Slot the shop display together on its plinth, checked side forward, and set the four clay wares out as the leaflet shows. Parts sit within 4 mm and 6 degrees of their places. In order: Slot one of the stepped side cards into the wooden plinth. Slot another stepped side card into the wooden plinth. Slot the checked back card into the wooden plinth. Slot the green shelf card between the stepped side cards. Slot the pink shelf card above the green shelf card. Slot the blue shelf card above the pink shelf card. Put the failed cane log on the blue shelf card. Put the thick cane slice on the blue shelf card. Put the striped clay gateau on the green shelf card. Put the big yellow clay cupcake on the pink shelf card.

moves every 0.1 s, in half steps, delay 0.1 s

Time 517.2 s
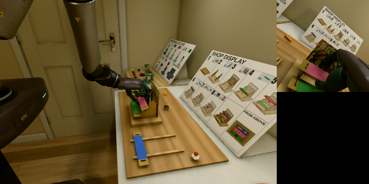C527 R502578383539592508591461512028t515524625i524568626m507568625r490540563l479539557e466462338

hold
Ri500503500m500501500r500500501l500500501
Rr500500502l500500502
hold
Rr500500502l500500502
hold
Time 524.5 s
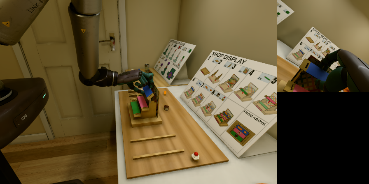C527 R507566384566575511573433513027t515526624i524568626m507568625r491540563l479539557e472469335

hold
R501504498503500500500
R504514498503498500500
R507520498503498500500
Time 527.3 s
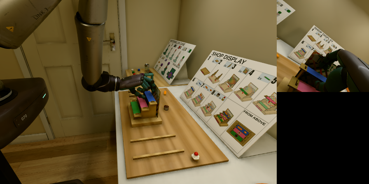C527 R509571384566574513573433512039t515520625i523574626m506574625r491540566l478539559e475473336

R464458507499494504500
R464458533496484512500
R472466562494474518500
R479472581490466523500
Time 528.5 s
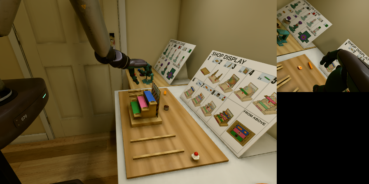C527 R506565412533592521574461555055t515512625i523582626m506582625r491540566l478539559e462457331

R582544545479462519500
R585546541478462518500
R586546543478462518500
R583546543479462517500
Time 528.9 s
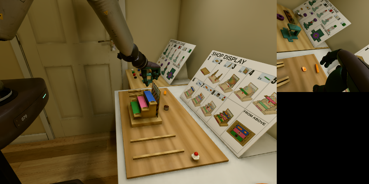C527 R518572420518597515564477573055t515512625i523582626m506582625r491540566l478539559e467463336

R582544545479462517500
R579544542479464517500
R571540539480466515500
R558532530483474512500
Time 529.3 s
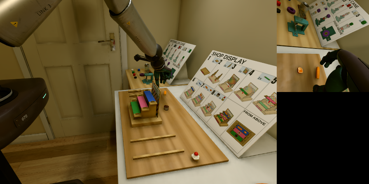C527 R532580427506600505548493587055t515512625i523582626m506582625r491540566l478539559e471474349

R542522521488480508500
R524512511
R509504505496494502500
hold
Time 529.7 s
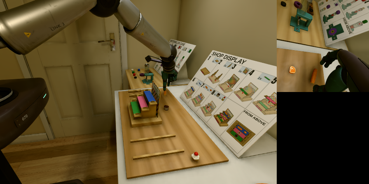C527 R540585431499600497536503593055t515512625i523582626m506582625r491540566l478539559e475487357

R498498499500500500500
hold
hold
R501510498
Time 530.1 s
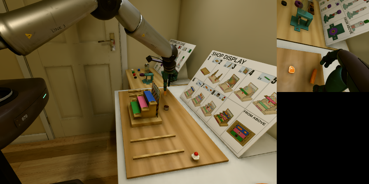C527 R540585432499600497536503593055t515512625i523582626m506582625r491540566l478539559e475488358

R501522498500502500500
R501536498
R498542499
R498538499
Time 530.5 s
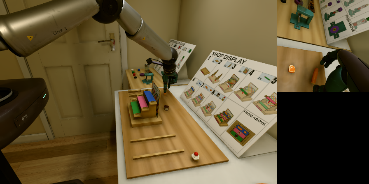C527 R540589432499600497536504593055t515512625i523582626m506582625r491540566l478539559e476490358

R498528499
R500516497
hold
hold
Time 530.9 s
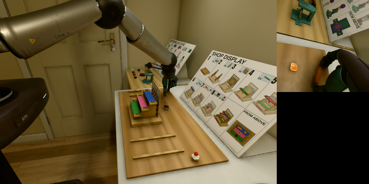C527 R540594432499600497536504593055t515512625i523582626m506582625r491540566l478539559e477494359

hold
Rt500507500i500495500m500494500
Rm500490500
Rt500507500m500495500
Rt500505500i500495500m500496500
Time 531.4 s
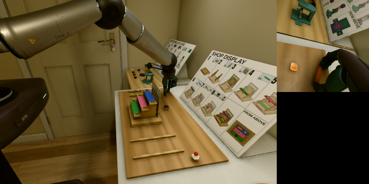C527 R541594432499600497537503593044t515518625i524579626m506575625r491540566l478539559e477494359

Ri500495500
Ri500494500
Rt500503499i500498500
Rr499500498l500500499
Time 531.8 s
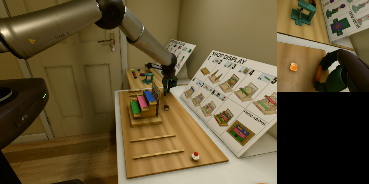C527 R541594432499600497537503593039t515520625i524577626m506573625r491540566l478539559e477494359

Rt500504499i500497499m500498500l500500498
Rr500500497
Rt501503500
Rr500501499l501500499
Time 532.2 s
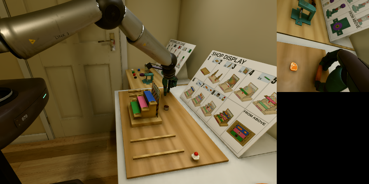C527 R541594432499600497537503593037t515522624i524577625m506571625r490540563l478539557e477494358

hold
hold
R497484498500502500500
R495472496500506500500
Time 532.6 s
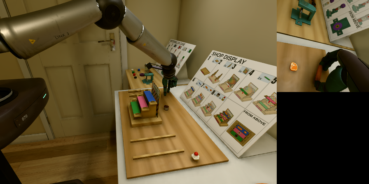C527 R541594432499600497537503593037t515522625i524577625m506571625r490541563l479539557e477494359

R495458493500516500500
R492452488500528500500
R488448483500540500500
R486446479500546500500
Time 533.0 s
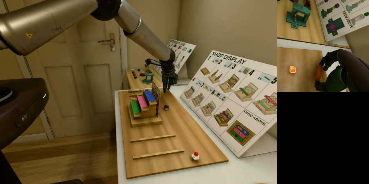C527 R540588431498600497546504589037t515522625i524577625m506571625r490541563l479539557e474488359

R486444476500548500500
R485444478500550500500
R485442478500550500500
R485442478500550500500
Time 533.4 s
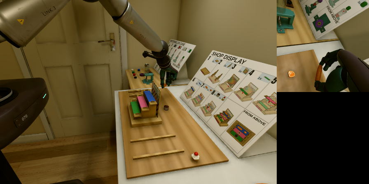C527 R537580427497600498568504573037t515522625i524577625m506571625r490541563l479539557e465476364

R486442476500550500500e412462563
R485442478499550502500e409472566
R485442478499550502500
R485442478497550500500
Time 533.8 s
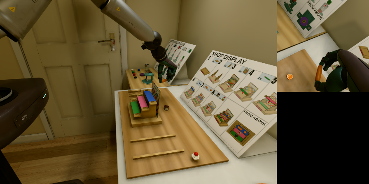C527 R535571424496600499586504551037t515522625i524577625m506571625r490541563l479539557e451469373

R485442478498550499500
R485444478498550499500
R483446476500550500500
R481452475500550500500
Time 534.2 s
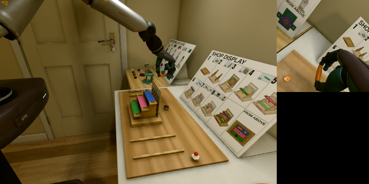C527 R533562421496600500597504524037t515522625i524577625m506571625r490541563l479539557e438466382

R478460470499550502500
R475470465497550500500
R471478459499550502500
R469486455500550500500
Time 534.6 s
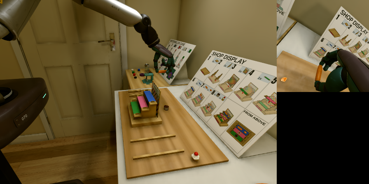C527 R529556416495600501600505496037t515522625i524577625m506571625r490541563l479539557e427468388

R467492451500550500500
R466496450499550502500
R463498450499550502500
R463498450499550502500
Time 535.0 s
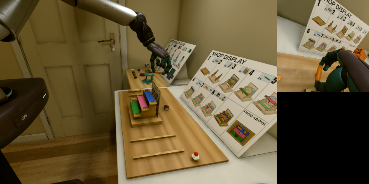C527 R524555408495600502595505468037t515522625i524577625m506571625r490541563l479539557e419470392

R463498450499550502500
R464500449499550502500
R464498449500550500500e474526520
R464498449500550500500e478524518
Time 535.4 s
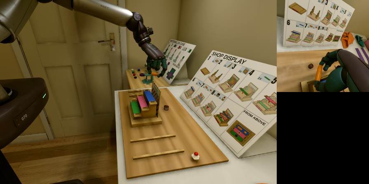C527 R518555401496600504582506443037t515522625i524577625m506571625r490541563l479539557e414473395

R463498450500550500500
R463498450499550502500
R464500449499550502500
R466502453499550502500
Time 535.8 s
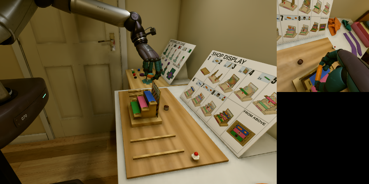C527 R512554393497600505562506422037t515522625i524577625m506571625r490541563l479539557e410476397

R471508459500550500500
R475514467502550501500
R483524476502550501500
R490530484500550503500
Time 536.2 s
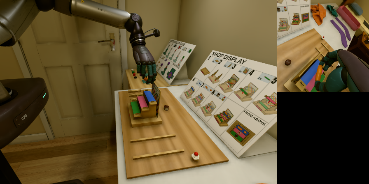C527 R508556387498600506537506407037t515522625i524577625m506571625r490541563l479539557e410479399

R497538495499548502500
R500542503499546502500
R503538505500538500500
R503530505502528501500
